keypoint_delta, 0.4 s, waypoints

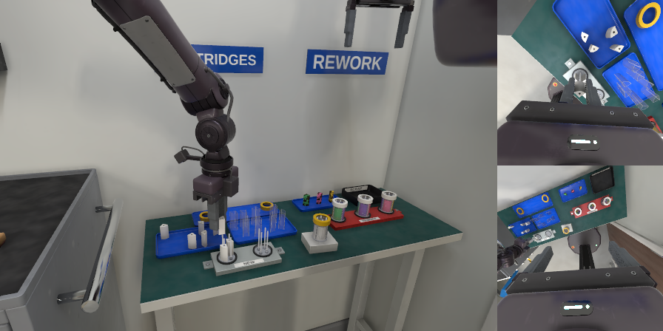R 286 -57 683, 0 100 0, 100 0 8, 110. L -64 333 539, 0 100 0, 45 0 89, 20. Base. Camera 439, 1 34 94, 100 -2 0

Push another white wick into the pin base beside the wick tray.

R500500500 L501508501498499496502499504 B500500500
